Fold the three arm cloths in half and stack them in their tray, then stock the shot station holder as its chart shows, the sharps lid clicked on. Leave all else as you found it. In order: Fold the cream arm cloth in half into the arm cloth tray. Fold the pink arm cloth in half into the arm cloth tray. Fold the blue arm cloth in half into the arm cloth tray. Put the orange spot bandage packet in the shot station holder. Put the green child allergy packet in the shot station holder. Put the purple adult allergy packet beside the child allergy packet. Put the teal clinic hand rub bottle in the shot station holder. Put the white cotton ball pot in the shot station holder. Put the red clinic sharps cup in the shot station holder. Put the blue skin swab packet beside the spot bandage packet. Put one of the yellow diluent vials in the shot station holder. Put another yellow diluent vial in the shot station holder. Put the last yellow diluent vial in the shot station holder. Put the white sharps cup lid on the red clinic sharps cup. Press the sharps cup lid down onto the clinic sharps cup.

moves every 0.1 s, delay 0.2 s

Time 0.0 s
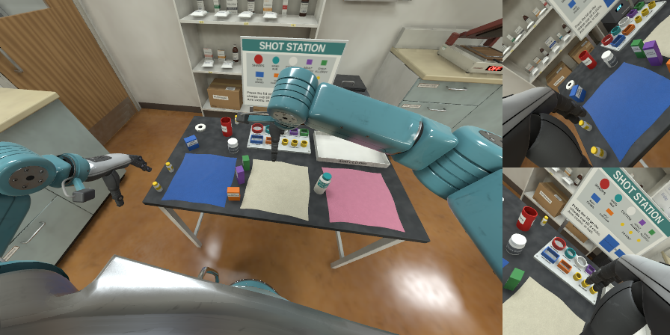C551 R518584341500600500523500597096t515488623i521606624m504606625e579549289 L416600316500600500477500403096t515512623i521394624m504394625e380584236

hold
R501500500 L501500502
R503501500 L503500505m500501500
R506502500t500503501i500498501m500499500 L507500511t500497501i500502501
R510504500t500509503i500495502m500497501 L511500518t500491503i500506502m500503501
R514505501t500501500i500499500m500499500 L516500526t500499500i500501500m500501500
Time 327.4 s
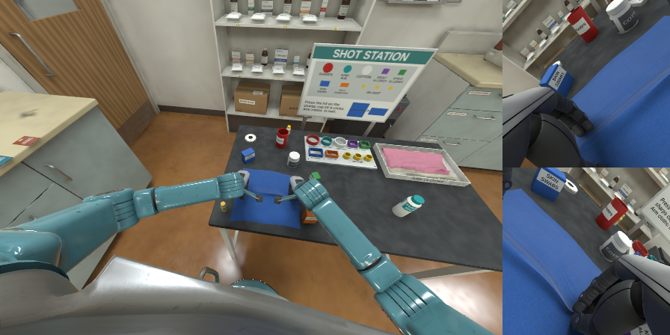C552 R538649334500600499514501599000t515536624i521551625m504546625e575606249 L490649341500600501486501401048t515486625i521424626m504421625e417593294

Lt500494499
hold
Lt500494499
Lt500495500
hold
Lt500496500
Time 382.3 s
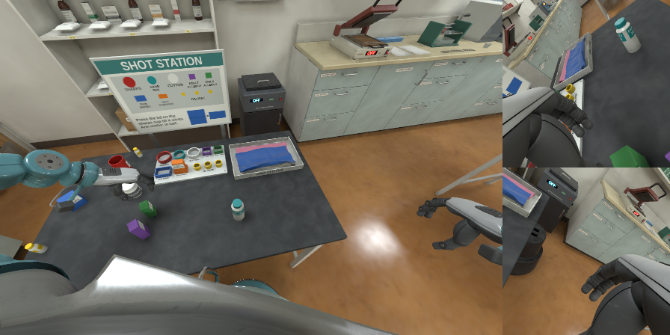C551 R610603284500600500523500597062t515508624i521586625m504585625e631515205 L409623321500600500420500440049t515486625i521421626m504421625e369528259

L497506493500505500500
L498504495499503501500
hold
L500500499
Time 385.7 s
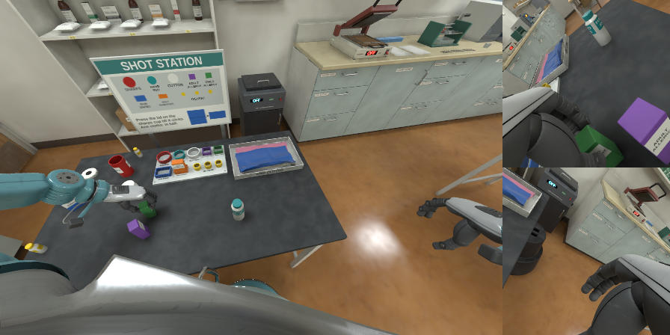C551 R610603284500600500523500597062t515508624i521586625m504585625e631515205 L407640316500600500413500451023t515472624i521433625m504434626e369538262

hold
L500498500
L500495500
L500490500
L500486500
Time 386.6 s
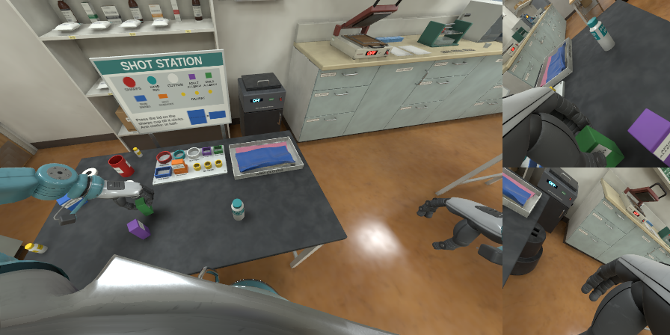C551 R610603284500600500523500597062t515508624i521586625m504585625e631515205 L407632316500600500413500451023t516472625i521434625m504434626e369534260

L504470506500498499500
L508475512500495499500
L513483519500491500500
L517490525500489500500
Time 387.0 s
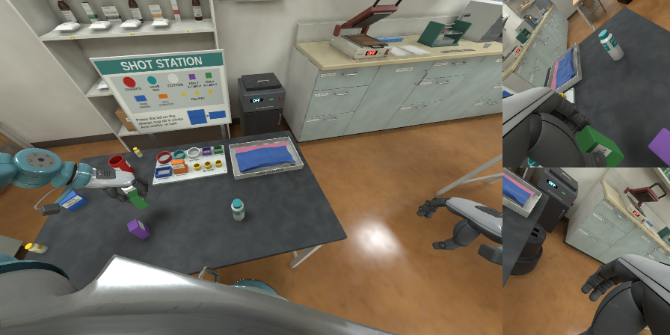C551 R610603284500600500523500597062t515508624i521586625m504585625e631515205 L408620317500600500414500450023t516472625i521434625m504434626e369527256

L521496530501487500500
L522499532501486499500
L523500533500485499500
L522500533500485499500
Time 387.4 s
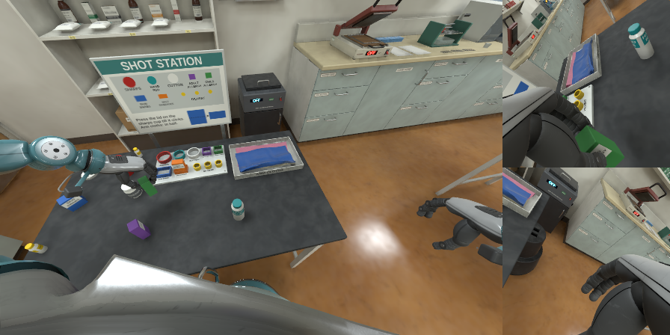C551 R610603284500600500523500597062t515508624i521586625m504585625e631515205 L416617328500600500423500436023t516472625i521434625m504434626e370527261

L522500533501485500500
L522500533501485500500
L521499534501485500500
L521499534501485500500
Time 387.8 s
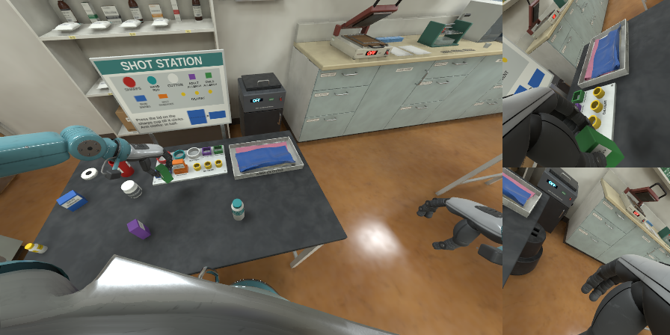C551 R610603284500600500523500597062t515508624i521586625m504585625e631515205 L425617342501600500438500422023t516472625i521434625m504434626e371541267

L522499534501485500500
L522500533501485500500
L522500532501485500500
L522500532501486500500
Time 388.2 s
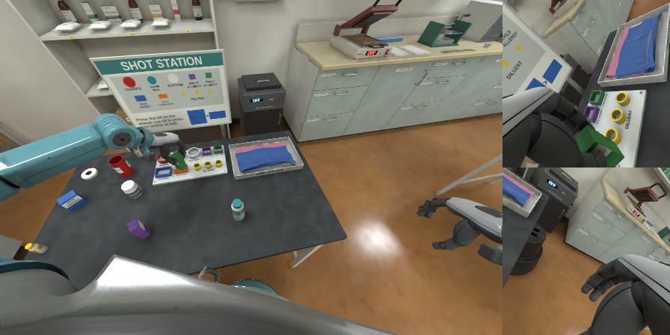C551 R610603284500600500523500597062t515508624i521586625m504585625e631515205 L434617356501600501456501410023t516472625i521434625m504434626e377561275

L523500533501486500500
L523500533501486500500
L522500532501485501500t500491498i501506499m500505498
L522500532501485501500
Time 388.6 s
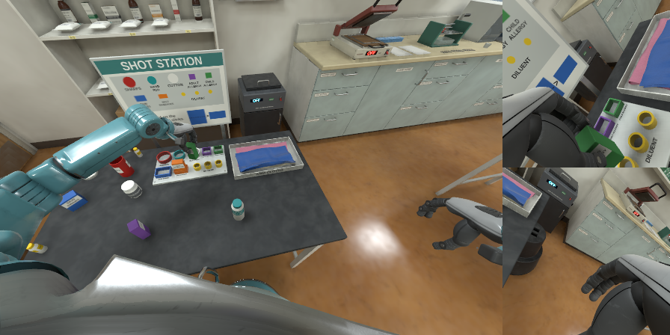C551 R610603284500600500523500597062t515508624i521586625m504585625e631515205 L442617368501600501473502404023t516472625i521434625m504434626e390573287

L522500532501486500500
L522500533501486500500
L521502531501486500500
L520504528501488500500
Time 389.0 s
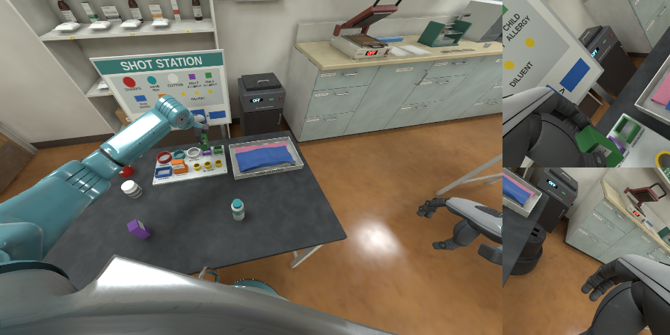C551 R610603284500600500523500597062t515508624i521586625m504585625e631515205 L452617382500600502494502400023t515473625i522434626m504435626e406578298

L515509522501491500500
L511515516501493500500
L506519510500495500500
L503520505
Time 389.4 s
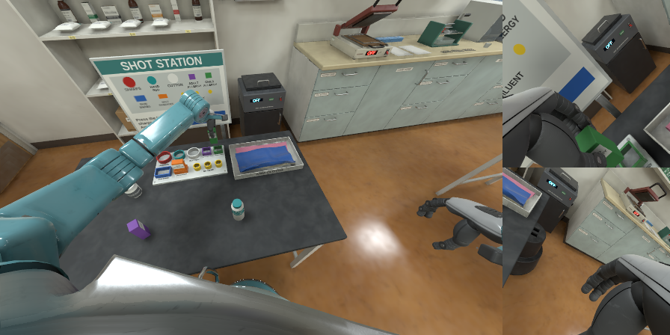C551 R610603284500600500523500597062t515508624i521586625m504585625e631515205 L460619394500600502513502401023t515473625i522434626m504435626e422578306

L501518502
L500516500501500500500
L500512500
L500508500
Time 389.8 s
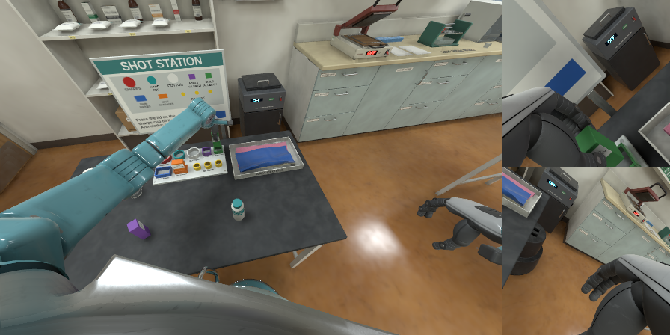C551 R610603284500600500523500597062t515508624i521586625m504585625e631515205 L461627396500600502516502401023t515473625i522434626m504435626e429579307

hold
hold
hold
L499501500e497498501
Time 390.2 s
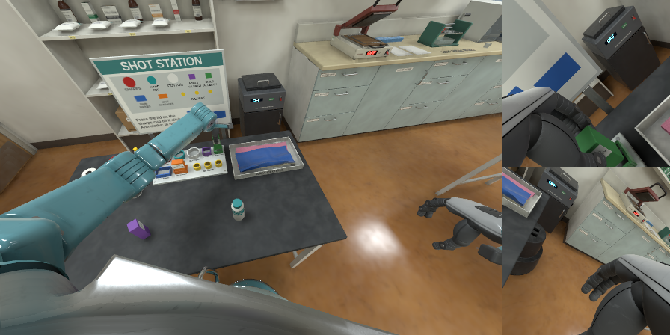C551 R610603284500600500523500597062t515508624i521586625m504585625e631515205 L461630396500600503516503401023t515473625i522434626m504435626e429580307

L500502499
L500502499
L501502499499500500500
L500502500
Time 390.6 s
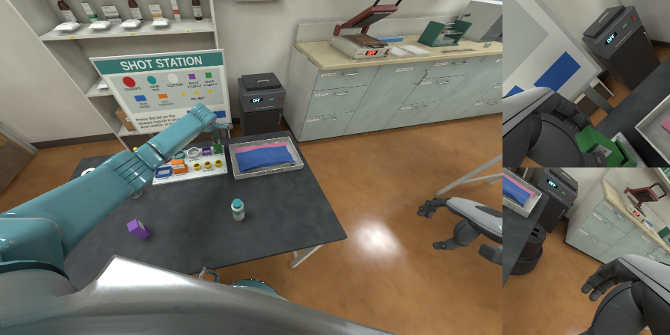C551 R610603284500600500523500597062t515508624i521586625m504585625e631515205 L461630396500600503516503401023t515473625i522434626m504435626e429580307

L500502500
L500502500
L500502500
L500502500
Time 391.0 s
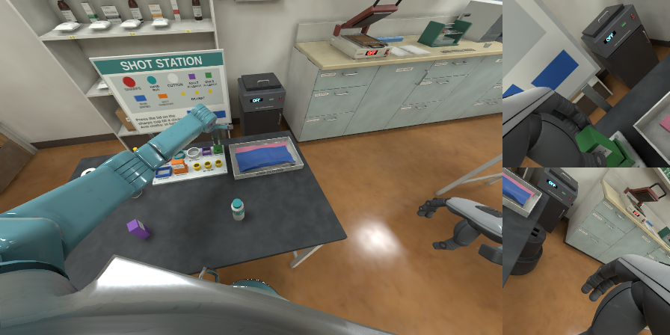C551 R610603284500600500523500597062t515508624i521586625m504585625e631515205 L461631396500600502516502401023t515473625i522434626m504435626e429580307

L500503500
L500503500
L500504500
L500505500
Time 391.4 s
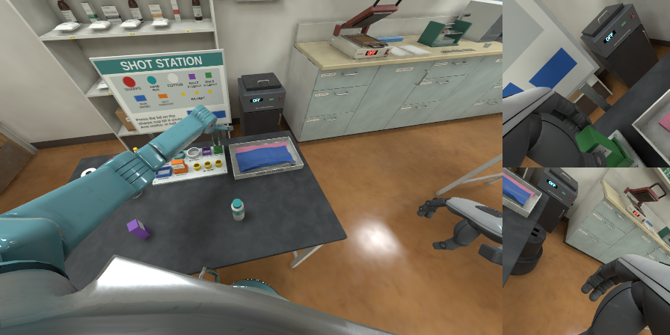C551 R610603284500600500523500597062t515508624i521586625m504585625e631515205 L461632396500600502516502401023t515473625i522434626m504435626e429580307

L500506500
L500505500
L500505500
L500504500
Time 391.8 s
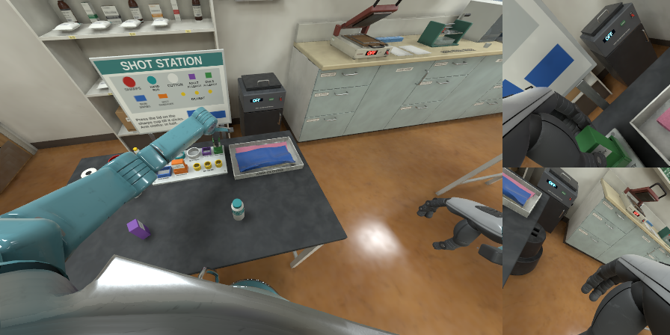C551 R610603284500600500523500597062t515508624i521586625m504585625e631515205 L461634396500600502516502401023t515473625i522434626m504435626e430580306

L500504500
hold
L500502500
L500502500
